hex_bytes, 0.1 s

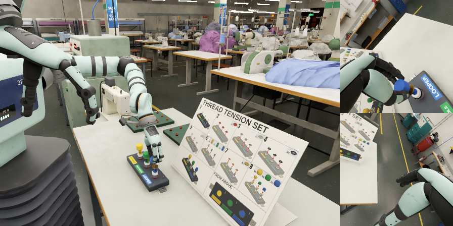R -154 112 291, 0 100 0, 99 0 -15, 81, tips 13 -10 103, 18 89 104, 3 90 105. L -60 439 679, 1 100 -2, -56 2 83, 19, tips 13 -21 104, 21 -52 106, 5 -54 105. Base. Camera 1336, 0 37 93, 100 1 0

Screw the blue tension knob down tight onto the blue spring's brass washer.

8008008008008008000008008008008008008008008008007F7801804800800800F0C800800800800800800800800800800800800
